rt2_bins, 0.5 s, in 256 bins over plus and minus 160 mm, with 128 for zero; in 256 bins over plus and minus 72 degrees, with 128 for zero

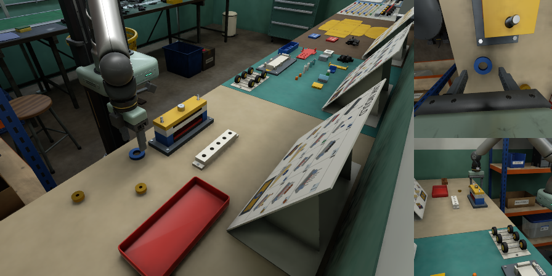R 529 -278 55, 0 0 -100, 100 0 0, 66. Camera 1042 -588 516, -48 62 -63, 79 61 0

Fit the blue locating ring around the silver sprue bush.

0 128 128 121 128 128 128 101
